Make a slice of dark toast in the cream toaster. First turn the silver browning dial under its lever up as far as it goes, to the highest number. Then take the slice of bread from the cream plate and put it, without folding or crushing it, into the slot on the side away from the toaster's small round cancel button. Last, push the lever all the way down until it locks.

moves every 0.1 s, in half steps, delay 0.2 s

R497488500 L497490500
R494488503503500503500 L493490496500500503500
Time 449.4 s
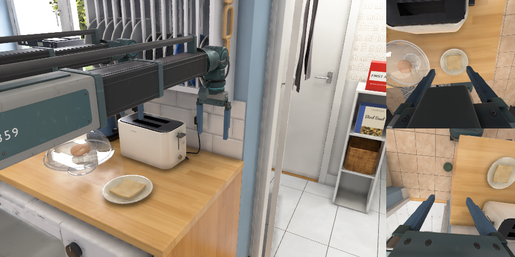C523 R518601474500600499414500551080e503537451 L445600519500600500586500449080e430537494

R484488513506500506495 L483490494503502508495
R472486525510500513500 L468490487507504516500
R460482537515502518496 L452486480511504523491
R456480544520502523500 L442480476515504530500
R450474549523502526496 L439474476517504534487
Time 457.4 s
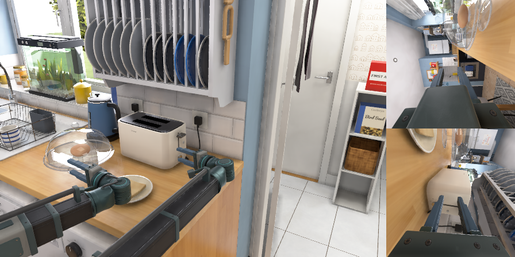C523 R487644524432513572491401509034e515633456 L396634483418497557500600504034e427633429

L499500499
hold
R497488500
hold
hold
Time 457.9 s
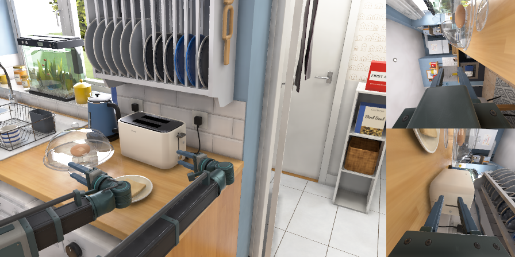C523 R487646524432513572491401509034e515636456 L396636483418498557500600504034e427636429

L497496500
R499496499e511508509 L497502500e511508509
R499512499e511524509 L497518500e511524509
R497528500e511538509 L497534500e511538509
R497538500e510544510 L497546500e511544509
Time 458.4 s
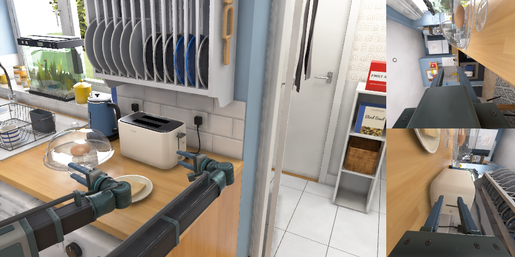C523 R487647524432513572491401509034e515637456 L396637483418498557500600504034e427637429

R497540500e511546509 L496546499e511546509
R497534500e511546509 L496540499e511546509
R497520500e511536509 L497526500e511536509
hold
R497488497
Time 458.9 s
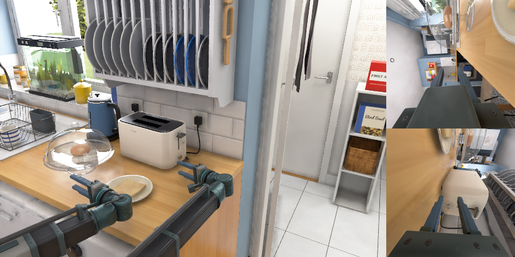C523 R487659524432513572491401509034e515649456 L396649483418498557500600504034e427649429

hold
hold
hold
R500488514
R503490528
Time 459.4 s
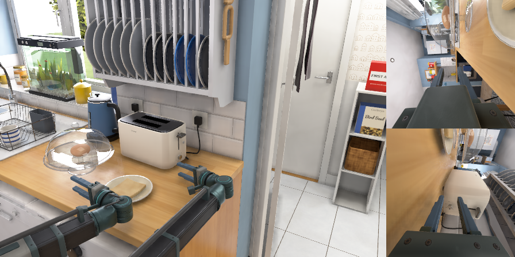C523 R487660524432513572491401509034e515650456 L396650483418498557500600504034e427650429

R505490551
R508490568499502499500
R510490578
R508490576
R505488559
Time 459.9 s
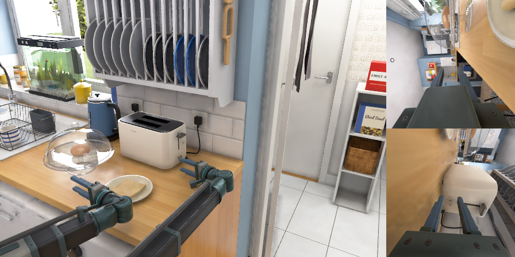C523 R489661536432514573491401510034e517651466 L396650483418498557500600504034e427651429

R501488538
R500486517
hold
hold
hold
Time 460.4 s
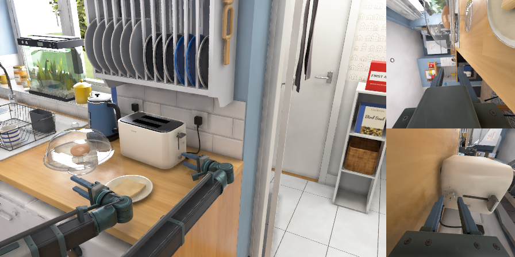C523 R491661547433514573491401510034e519651479 L396650483418498557500600504034e427651429

hold
hold
R494488503
R490488507
R484490513499500499500
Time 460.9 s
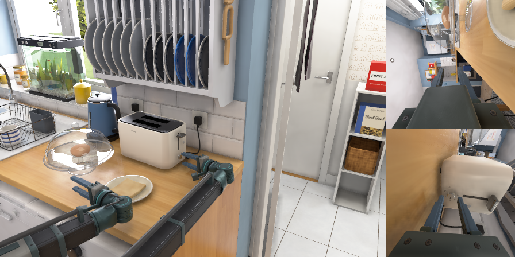C523 R491661547433514573491401510034e519651479 L396650483418498557500600504034e427651429

R482490515
R482488513
R486488508
hold
hold
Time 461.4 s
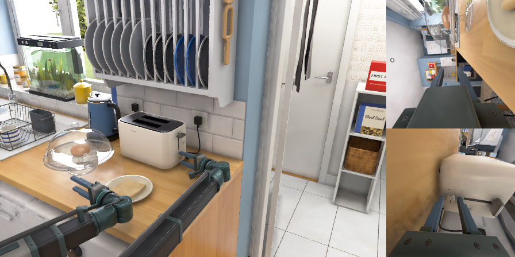C523 R487661550433514573490401511034e517651482 L396650483418498557500600504034e427651429

R496488501500500500497
R496488501500500500496
hold
hold
R496488501500500500497
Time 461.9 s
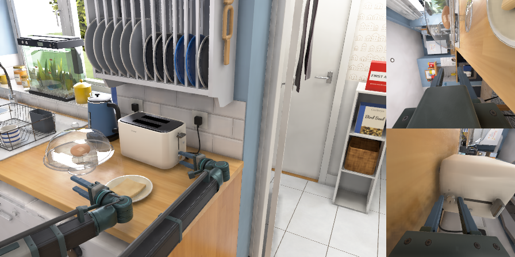C523 R487661551433515573490401511030e516651482 L396650483418498557500600504034e427651429

hold
R497488500500500500497
hold
R497488500500500500497
hold
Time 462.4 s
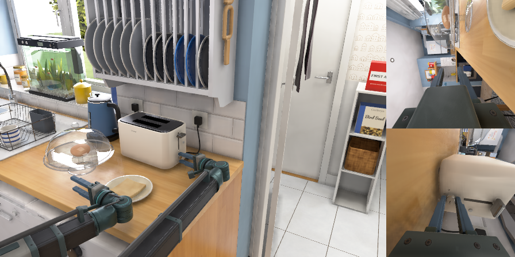C523 R487661551433515573490401511024e516651482 L396650483418498557500600504034e427651429

R497490500499500499497
hold
hold
R497490500499500499496
R497490500499500499508
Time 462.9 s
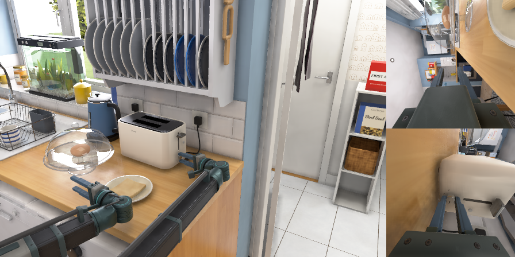C523 R487661551433514573491401511021e516650482 L396650483418498557500600504034e427650429

hold
hold
hold
hold
hold
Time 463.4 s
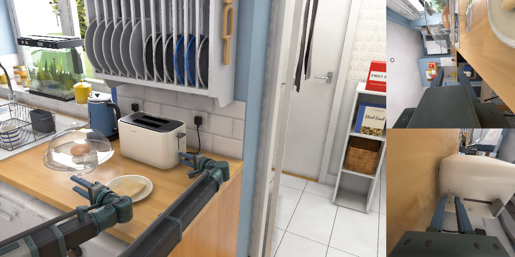C523 R487661551433514573491401511021e516651482 L396650483418498557500600504034e427651429

hold
R497490500487504513500
R497490500470506530500
R497490500453510549500
R497490500440512562500
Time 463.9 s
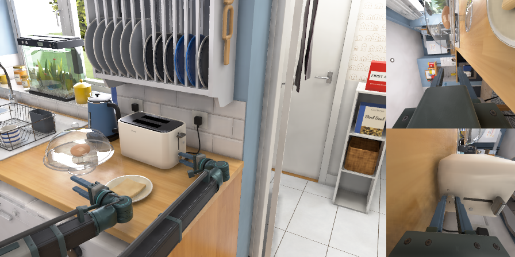C523 R487661551433514573497401517021e516651482 L396650483418498557500600504034e427651429

R497488500435514568500
R497488500433514569500
R497488500433514572500
R497486500433516572500
R497486500433516572500
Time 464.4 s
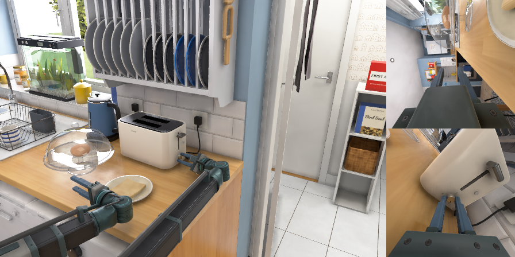C523 R487662551433515572551438560021e516651482 L396650483418498557500600504034e427651429

R497484500433516572500
R496484501433516572500
R496484501433516572500
R496484501433514572500
R496486499435514570500
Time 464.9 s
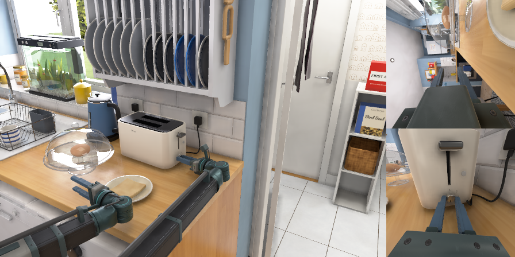C523 R487662551433515573574522564021e516651482 L396650483418498557500600504034e427651429

R497486500435514570500
R497486500436514569500
R496488501446510556500
R496488501462508541500
R496488501479504521508
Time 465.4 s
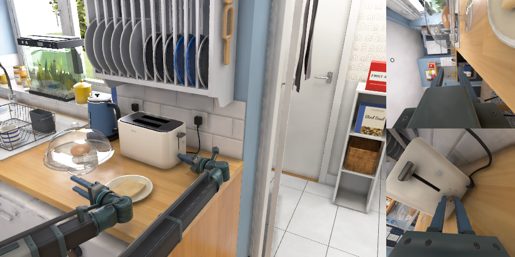C523 R487661551433514573542588521020e516650482 L396650483418498557500600504034e427650429

hold
R494490503497500500500
hold
hold
hold
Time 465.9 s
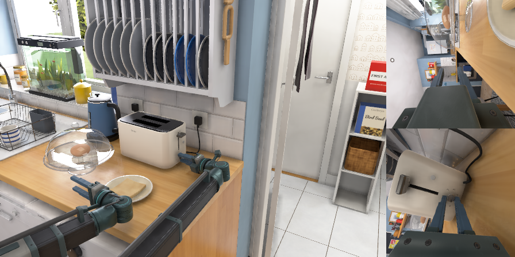C523 R487661551433514573529595508020e516650482 L396650483418498557500600504034e427650429

R494490503500500497514
hold
hold
hold
hold
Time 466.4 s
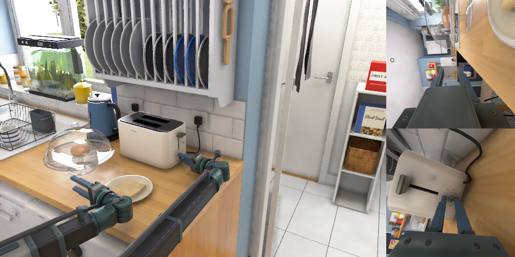C523 R487661551433514573529595508024e516651482 L396650483418498557500600504034e427651429

R496486499
R499486496500500500500
R503484492
R511484486
R518484482500502500500
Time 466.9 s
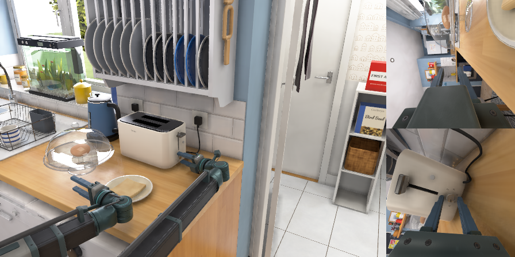C523 R487661551433515573529595508034e516651482 L396650483418498557500600504034e427651429

R520484480
R514484483501500499500
R509484489501500499500
hold
hold
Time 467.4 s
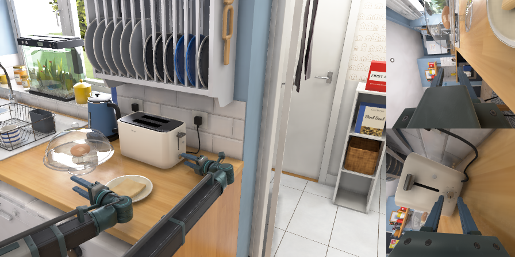C523 R491661546433513573529595509034e519651478 L396650483418498557500600504034e427651429

hold
hold
R497486500
R497476500e511490509 L497484500e511490509
R497460500e511472509 L497466500e511472509
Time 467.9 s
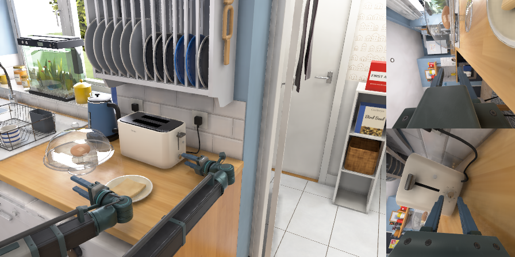C523 R492661546433513573529595509034e520651477 L396650483418498557500600504034e427651429

R499444499e511460509 L497452497e510460507
R499442499e511456509 L497450497e510456507
R497450500e511464509 L497458500e511464509
R497466500e511480509 L497474500e511480509
hold
